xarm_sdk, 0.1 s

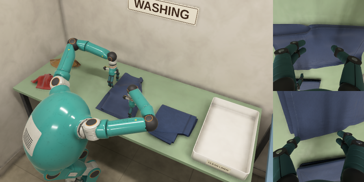R 477 -117 49, 15 8 -99, 88 45 17, 100, tips 0 -59 145, 12 58 147, -12 58 147. L 497 175 106, 4 -5 -100, 89 45 1, 69, tips 0 44 146, 12 -43 147, -12 -43 146. Base. Camera -259 -1078 1297, 46 59 -66, 81 -59 3
right.set_servo_cartesian([477.5, -117.1, 49.0, 170.4, -0.2, 117.2])
right.set_gripper_position(676)
right.move_thumb(0.0, -59.5, 144.8)
right.move_index(11.5, 58.2, 146.8)
right.move_middle(-11.5, 57.6, 146.8)
left.set_servo_cartesian([496.9, 174.8, 106.0, 179.4, 3.4, 117.0])
left.set_gripper_position(467)
left.move_thumb(0.0, 43.8, 145.6)
left.move_index(11.5, -42.8, 146.7)
left.move_middle(-11.5, -42.6, 146.4)
base.move(0.0, 0.0, 0.0)

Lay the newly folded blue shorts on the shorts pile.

right.set_servo_cartesian([486.0, -108.1, 67.1, 172.9, 0.2, 117.2])
right.set_gripper_position(677)
right.move_thumb(0.0, -59.3, 145.8)
right.move_index(11.5, 58.1, 146.8)
right.move_middle(-11.5, 57.9, 146.8)
left.set_servo_cartesian([475.9, 180.3, 101.8, 180.3, 1.1, 116.9])
left.set_gripper_position(468)
left.move_thumb(0.0, 43.6, 145.5)
left.move_index(11.5, -43.3, 146.7)
left.move_middle(-11.5, -42.1, 146.4)
base.move(0.1, 0.0, 0.0)
